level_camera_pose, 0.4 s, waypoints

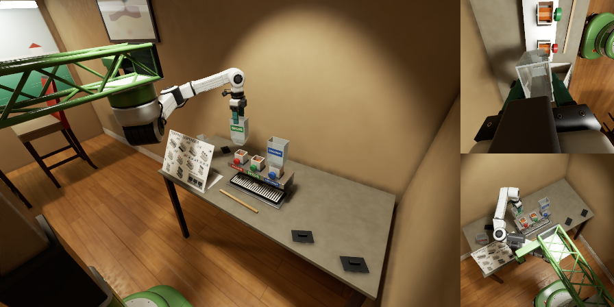R 10 475 1044, 0 100 0, -48 0 -88, 55. Base. Camera 890, -4 55 83, 100 8 0
R502619511500600500452500412055 B500500500

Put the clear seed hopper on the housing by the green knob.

R520616489500600500444500417045
